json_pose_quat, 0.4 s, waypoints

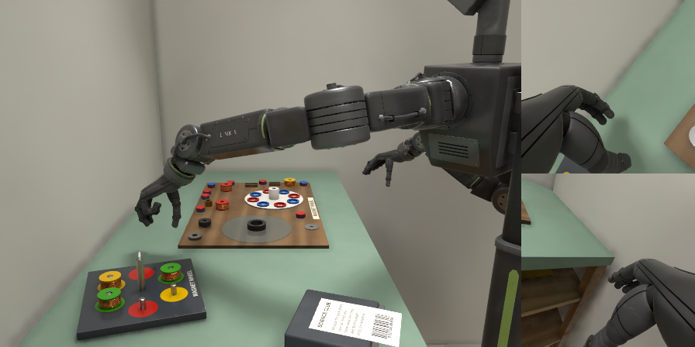R 430 -146 13, 20 29 -93, 98 -5 20, 81, tips 13 -10 103, 18 89 104, 3 90 105, -11 90 102, -24 88 86. L 396 661 79, 0 1 -100, -81 -59 -1, 47, tips 13 -9 104, 20 -69 105, 5 -69 105, -8 -34 56, -18 -33 50. Base. Camera -411 1044 430, 75 -61 -27, -63 -77 -1
{"right": {"position": [0.430, -0.146, 0.013], "rotation": [0.033, -0.704, -0.687, -0.177], "gripper": 0.081, "thumb": [0.013, -0.010, 0.103], "index": [0.018, 0.089, 0.104], "middle": [0.003, 0.090, 0.105], "ring": [-0.011, 0.090, 0.102], "little": [-0.024, 0.088, 0.086]}, "left": {"position": [0.396, 0.661, 0.079], "rotation": [0.005, -0.891, 0.453, 0.002], "gripper": 0.047, "thumb": [0.013, -0.009, 0.104], "index": [0.020, -0.069, 0.105], "middle": [0.005, -0.069, 0.105], "ring": [-0.008, -0.034, 0.056], "little": [-0.018, -0.033, 0.050]}, "base": [0.000, 0.000, 0.000]}

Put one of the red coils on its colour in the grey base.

{"right": {"position": [0.431, -0.146, 0.013]}, "left": {"position": [0.465, 0.532, 0.074], "rotation": [0.003, -0.734, 0.679, 0.000], "gripper": 0.048}}
